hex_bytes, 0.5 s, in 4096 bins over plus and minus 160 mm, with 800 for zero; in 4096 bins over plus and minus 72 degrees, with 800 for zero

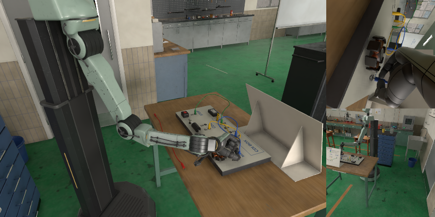R 321 647 713, 83 53 -17, 20 0 98, 0, tips 20 43 130, 24 66 133, 8 54 76, -14 52 68. Base. Camera 700, -2 48 88, 100 5 0

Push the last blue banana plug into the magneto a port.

8477FE82E800800800FFF800800800800800800800800800800800800800800800
